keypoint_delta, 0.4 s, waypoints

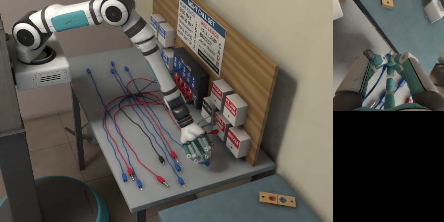R 202 1130 1200, 49 71 -51, -83 22 -51, 6, tips 0 -10 141, 5 -2 140, 6 8 141, -3 13 143, -12 -10 143. Base. Camera 1201, 3 60 80, 100 -5 0

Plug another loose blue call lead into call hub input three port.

R485421520525495527517500509t500518487i476508478m483476475r514471474l528518473 B500500500
